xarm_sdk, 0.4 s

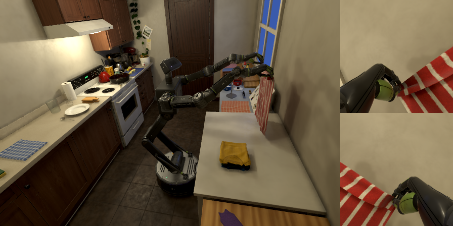R 766 -168 1353, 77 13 -62, 62 7 78, 0, tips 16 45 122, 21 59 126, 4 54 124, -12 52 121, -28 53 109. L 766 156 1349, 79 0 -62, -62 1 -79, 0, tips 16 -44 122, 21 -58 125, 4 -56 125, -12 -52 122, -27 -54 110. Base. Camera 459 -1439 1795, -27 83 -49, 96 24 -11
right.set_servo_cartesian([765.9, -167.9, 1352.7, 128.3, -1.5, 98.7])
right.set_gripper_position(0)
right.move_thumb(16.4, 45.0, 121.6)
right.move_index(21.2, 58.6, 125.8)
right.move_middle(3.7, 53.6, 123.5)
right.move_ring(-12.1, 52.0, 121.4)
right.move_little(-27.8, 53.5, 109.1)
left.set_servo_cartesian([765.5, 155.6, 1348.8, -128.2, 0.2, -90.4])
left.set_gripper_position(0)
left.move_thumb(16.3, -44.2, 121.7)
left.move_index(21.1, -57.9, 125.2)
left.move_middle(4.3, -56.4, 124.8)
left.move_ring(-12.4, -52.3, 121.7)
left.move_little(-27.3, -54.5, 109.6)
base.move(0.0, 0.0, 0.0)

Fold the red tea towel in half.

right.set_servo_cartesian([747.1, -168.3, 1337.7, 130.7, -1.3, 98.6])
right.move_thumb(17.3, 56.7, 116.5)
right.move_index(20.2, 46.5, 121.4)
right.move_middle(3.8, 52.1, 122.8)
right.move_little(-27.7, 53.4, 109.1)
left.set_servo_cartesian([746.8, 156.8, 1333.4, -130.8, 0.2, -90.4])
left.move_thumb(17.3, -56.2, 116.7)
left.move_index(20.3, -47.0, 121.1)
left.move_middle(4.0, -53.1, 123.5)
left.move_ring(-12.4, -52.9, 121.6)
left.move_little(-27.2, -54.5, 109.6)
base.move(0.2, -0.1, 0.0)
